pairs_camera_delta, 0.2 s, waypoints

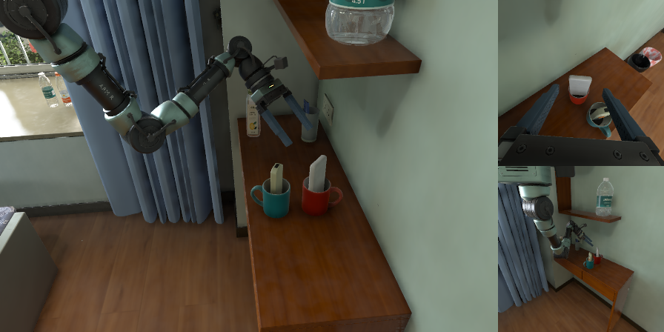R 119 -81 865, 59 81 2, -64 49 -59, 80. Camera 682, -3 -79 -61

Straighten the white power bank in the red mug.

position x=-6 y=-9 z=-2 rotation rx=-0.1 ry=+0.1 rz=+0.2
